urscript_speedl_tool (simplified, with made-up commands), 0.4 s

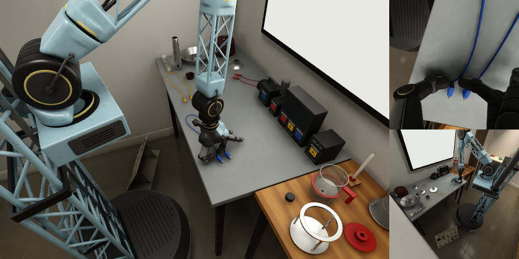R 42 750 570, 10 99 -2, 74 -7 67, 16, tips 0 -21 157, 30 125 157, 0 19 160, -30 123 158. Base. Camera 1562, -4 72 69, 100 6 0

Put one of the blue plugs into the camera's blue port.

speedl(in_tool([0.001, -0.001, 0.017, 0.00, 0.00, 0.00]), a=5)
rq_move(227)
set_thumb([0.000, 0.000, 0.000])
set_index([0.000, 0.000, 0.000])
set_middle([0.000, 0.000, 0.000])
set_ring([0.000, 0.000, 0.000])
set_base([0.000, 0.000, 0.000])
